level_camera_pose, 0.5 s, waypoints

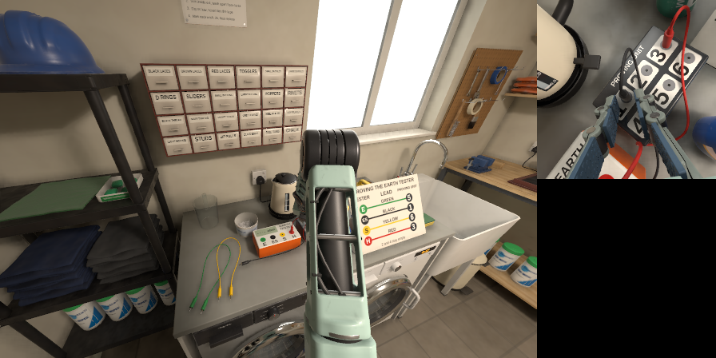R 183 622 692, 19 86 48, 93 0 -36, 24. Base. Camera 1605, 0 50 87, 100 0 0
R546656423519586548593500464024 B500500500

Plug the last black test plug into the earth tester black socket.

R535630408517591539586505450024
